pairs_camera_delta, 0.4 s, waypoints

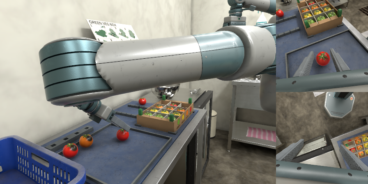R 548 -256 1011, 5 97 24, -89 15 -43, 128. L -69 148 769, 56 54 63, 67 15 -73, 58. Base. Camera 405, -5 -97 -24

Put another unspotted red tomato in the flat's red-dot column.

R: position x=+0 y=+0 z=+0 | L: position x=+1 y=+18 z=+5 | base forward=+0 left=+0 turn_left=+0.0
